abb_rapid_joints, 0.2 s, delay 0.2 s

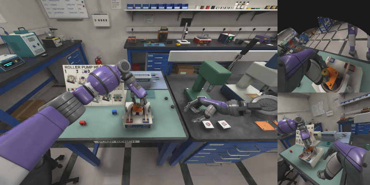R joints 4 81 0 115 122 -40 0, 387 -238 184, -19 68 -71, 96 27 0, 26, tips 15 18 124, 15 75 125, 6 44 74, -10 40 66. L joints 83 14 -59 61 94 -93 -80, 499 4 134, 0 1 -100, 54 84 1, 22, tips 15 -26 125, 24 -64 126, 6 -63 125, -10 -43 56. Torso joints 495. Base. Head 0 41. Camera 135 -1 545, 75 0 -66, 0 -100 0
T_ROB_R: MoveAbsJ [3.7,80.9,-0.1,114.7,121.5,-40.4,0.5], vmax, fine, tool0;
T_ROB_R: g_MoveTo 25.9;
T_ROB_R: Set_thumb [15.2,18.3,124.3];
T_ROB_R: Set_index [14.7,74.8,125.0];
T_ROB_R: Set_middle [6.1,43.6,73.6];
T_ROB_R: Set_ring [-9.7,40.1,65.9];
T_ROB_L: MoveAbsJ [82.9,13.9,-59.0,61.4,93.9,-93.2,-80.3], vmax, fine, tool0;
T_ROB_L: g_MoveTo 22.2;
T_ROB_L: Set_thumb [15.4,-26.4,124.8];
T_ROB_L: Set_index [23.8,-64.5,125.7];
T_ROB_L: Set_middle [5.6,-62.8,124.8];
T_ROB_L: Set_ring [-9.9,-43.2,56.0];
Set_torso [494.6];
Set_base [0.0,0.0,0.0];
Set_head [0.1,41.4];

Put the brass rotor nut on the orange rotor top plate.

T_ROB_R: MoveAbsJ [3.9,80.9,-0.4,114.7,121.5,-40.3,0.5], vmax, fine, tool0;
T_ROB_R: Set_thumb [15.1,18.2,124.3];
T_ROB_R: Set_index [14.6,74.5,124.9];
T_ROB_R: Set_middle [5.9,43.8,73.7];
T_ROB_R: Set_ring [-9.7,40.1,65.5];
T_ROB_L: MoveAbsJ [73.8,28.4,-58.3,93.2,72.0,-68.9,-18.3], vmax, fine, tool0;
T_ROB_L: g_MoveTo 32.3;
T_ROB_L: Set_thumb [15.4,-22.4,123.8];
T_ROB_L: Set_index [23.8,-70.5,125.7];
T_ROB_L: Set_middle [5.6,-69.9,125.7];
T_ROB_L: Set_ring [-9.9,-40.0,63.2];
Set_base [0.2,0.0,0.0];
